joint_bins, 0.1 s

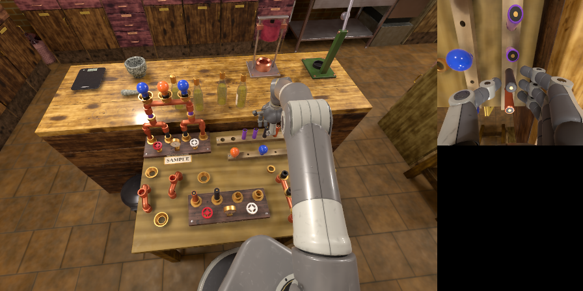R joints -32 67 -9 57 -5 62 -33, 716 339 102, 5 4 -100, 79 62 6, 35, tips 0 -30 176, 30 28 178, 0 28 178, -30 28 178. Torso joints 844. Base. Head 32 55. Camera 1 195 922, 48 30 -82, 53 -85 0

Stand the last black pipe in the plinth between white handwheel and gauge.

128 129 128 127 128 128 128 59 128 128 128 128 128 128 128 128 128 128 128 128 128 128 128 128 128 128
